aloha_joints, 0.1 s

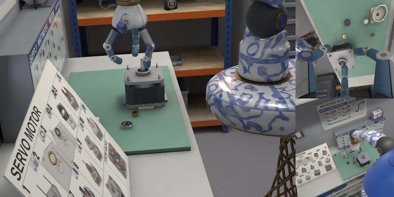R joints -33 10 -24 113 5 58 50, 436 75 172, 0 0 -100, 73 -69 0, 62, tips 0 -48 147, 31 18 138, -30 17 136. Torso joints 537. Base. Camera 451 1180 583, -4 -90 -43, -100 7 -5
[-0.580, 0.177, -0.424, 1.965, 0.082, 1.019, 0.877, 0.44, 0.000, -0.048, 0.147, 0.031, 0.018, 0.138, -0.030, 0.017, 0.136, 0.537, 0.000, 0.000, 0.000]

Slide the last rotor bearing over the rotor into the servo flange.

[-0.587, 0.184, -0.415, 1.956, 0.084, 1.015, 0.880, 0.36, 0.000, -0.035, 0.137, 0.028, 0.016, 0.133, -0.027, 0.016, 0.132, 0.537, 0.000, 0.000, 0.000]
